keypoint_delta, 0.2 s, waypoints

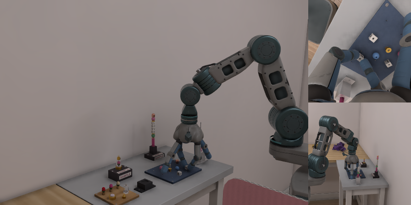R 129 489 1216, 0 100 1, -62 0 78, 8, tips 0 -14 158, 112 0 148, 0 14 158, -112 0 148. Camera 521, 0 21 98, 100 -1 0

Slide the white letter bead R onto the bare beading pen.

R506474509494500507505500494t500503499i499500500m500494498r501500500
